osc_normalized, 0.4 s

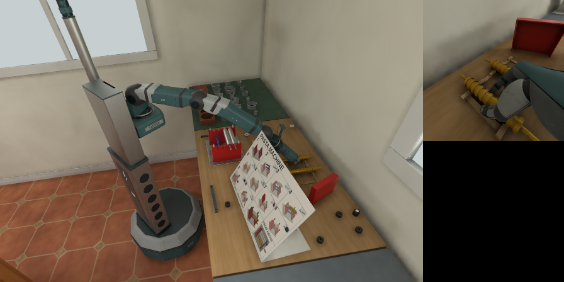R 481 -710 23, 62 -5 -79, -28 -95 -15, 18, tips 15 24 124, 15 70 125, 6 44 74. Base. Camera -401 -1063 865, 52 59 -62, 70 -71 -8

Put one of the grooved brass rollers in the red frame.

[0.001, 0.000, -0.002, 0.000, 0.000, 0.000, 1.00, -0.001, 0.032, 0.000, 0.001, -0.027, 0.000, 0.000, 0.000, 0.000, 0.000, 0.000, 0.000]
